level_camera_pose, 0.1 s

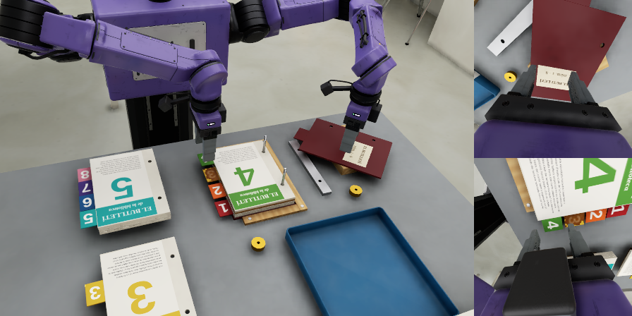R -40 658 744, 0 100 0, 33 0 -95, 58. L 325 651 792, 0 100 1, 43 0 90, 64. Base. Camera 726, 4 68 73, 100 -6 0
R490664436500600500533500405058 L581663448500600501543500590064 B500500500

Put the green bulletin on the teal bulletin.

R490666436
